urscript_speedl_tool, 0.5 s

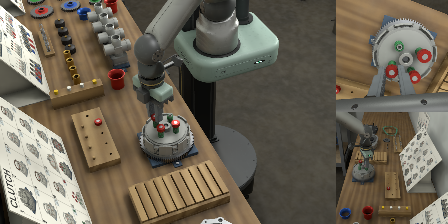R -79 913 968, 0 100 0, 70 0 -72, 21. Base. Camera 1024, -3 68 73, 100 5 0

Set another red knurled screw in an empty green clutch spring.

speedl(in_tool([-0.002, 0.000, -0.002, -0.01, 0.00, 0.01]), a=5)
rq_move(171)
set_base([0.000, 0.000, 0.000])
